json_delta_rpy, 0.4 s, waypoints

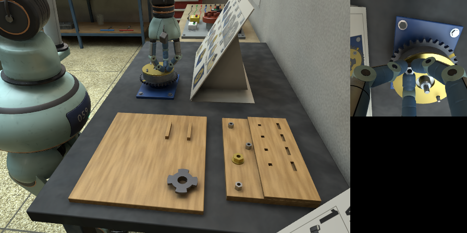R 328 93 947, -1 0 -100, -93 38 1, 7, tips 0 -10 146, 11 6 146, -10 6 146. Base. Camera 442 -610 1246, -11 82 -57, 99 11 -3

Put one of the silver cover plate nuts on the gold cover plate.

{"arm": {"position": {"x": -1.2, "y": -0.2, "z": -0.6}, "rotation": {"roll": -0.3, "pitch": -0.4, "yaw": -55.8}, "grip": 0.00, "thumb": {"thumb_x": 0.0, "thumb_y": 10.1, "thumb_z": -5.3}, "index": {"index_x": -13.4, "index_y": -7.6, "index_z": -7.3}, "middle": {"middle_x": 13.2, "middle_y": -8.1, "middle_z": -8.3}}, "base": {"forward": 0.1, "left": 0.0, "turn_left": 0.0}}
